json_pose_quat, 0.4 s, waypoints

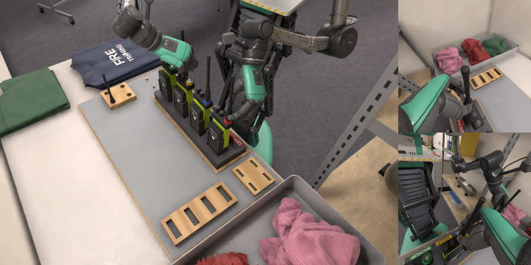R 393 -15 265, -35 -11 -93, -41 91 5, 8, tips 15 34 124, 24 55 125, 6 59 125, -10 43 56, -22 42 51. L 440 195 234, 37 -32 -87, -38 -91 18, 13, tips 14 -31 125, 24 -59 126, 6 -58 126, -10 -40 66, -21 -39 60. Base. Camera 888 441 786, -48 -39 -79, -63 78 0
{"right": {"position": [0.393, -0.015, 0.265], "rotation": [0.188, 0.209, -0.960, 0.017], "gripper": 0.008, "thumb": [0.015, 0.034, 0.124], "index": [0.024, 0.055, 0.125], "middle": [0.006, 0.059, 0.125], "ring": [-0.010, 0.043, 0.056], "little": [-0.022, 0.042, 0.051]}, "left": {"position": [0.440, 0.195, 0.234], "rotation": [0.131, 0.952, -0.169, 0.217], "gripper": 0.013, "thumb": [0.014, -0.031, 0.125], "index": [0.024, -0.059, 0.126], "middle": [0.006, -0.058, 0.126], "ring": [-0.010, -0.040, 0.066], "little": [-0.021, -0.039, 0.060]}, "base": [0.000, 0.000, 0.000]}

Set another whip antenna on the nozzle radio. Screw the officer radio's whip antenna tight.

{"right": {"position": [0.392, -0.004, 0.262], "rotation": [0.183, 0.243, -0.952, 0.022], "gripper": 0.000, "thumb": [0.017, 0.052, 0.119], "index": [0.022, 0.046, 0.122], "middle": [0.006, 0.050, 0.121], "ring": [-0.010, 0.044, 0.056], "little": [-0.021, 0.041, 0.051]}, "left": {"position": [0.441, 0.192, 0.233], "rotation": [0.125, 0.957, -0.144, 0.217], "gripper": 0.000, "thumb": [0.017, -0.051, 0.119], "index": [0.022, -0.051, 0.123], "middle": [0.006, -0.052, 0.122], "ring": [-0.009, -0.040, 0.061], "little": [-0.020, -0.040, 0.054]}}
